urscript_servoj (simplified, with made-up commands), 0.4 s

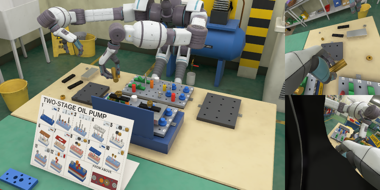R joints 115 69 -63 85 122 -100 -62, 671 -461 154, -15 0 -99, 4 100 0, 74, tips 22 11 154, 34 105 155, 9 105 155. L joints 131 13 -83 73 94 -83 -1, 807 -112 135, -20 31 -93, -44 82 37, 24, tips 22 -39 153, 33 -84 155, 9 -83 154. Torso joints 286. Base. Camera 2013 506 877, -78 -29 -55, -35 94 -1
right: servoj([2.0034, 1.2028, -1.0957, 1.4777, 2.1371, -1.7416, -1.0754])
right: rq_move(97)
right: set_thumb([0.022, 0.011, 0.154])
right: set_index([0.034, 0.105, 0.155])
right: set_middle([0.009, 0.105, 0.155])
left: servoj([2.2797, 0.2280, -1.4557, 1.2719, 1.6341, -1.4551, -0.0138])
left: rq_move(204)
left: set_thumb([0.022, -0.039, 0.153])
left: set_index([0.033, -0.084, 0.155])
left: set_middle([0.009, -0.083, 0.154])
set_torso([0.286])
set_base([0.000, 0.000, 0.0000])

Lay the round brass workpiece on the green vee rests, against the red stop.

right: servoj([2.0021, 1.2043, -1.0960, 1.4801, 2.1368, -1.7401, -1.0759])
right: rq_move(96)
right: set_thumb([0.022, 0.010, 0.154])
right: set_index([0.034, 0.106, 0.155])
left: servoj([2.2825, 0.2727, -1.4546, 1.3679, 1.6983, -1.5921, -0.2269])
left: rq_move(235)
left: set_thumb([0.025, -0.068, 0.141])
left: set_index([0.031, -0.067, 0.150])
left: set_middle([0.008, -0.067, 0.148])
set_torso([0.287])
set_base([0.000, 0.000, -0.0003])
